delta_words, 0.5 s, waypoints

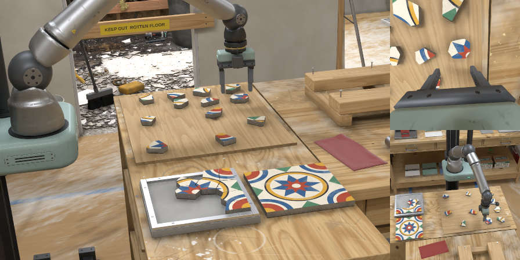R 96 653 1918, 0 100 0, 99 0 10, 74. Base. Camera 723, -2 38 92, 100 5 0

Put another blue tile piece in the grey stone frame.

R right 11 down 12 away 46 ccw 1 B500500500
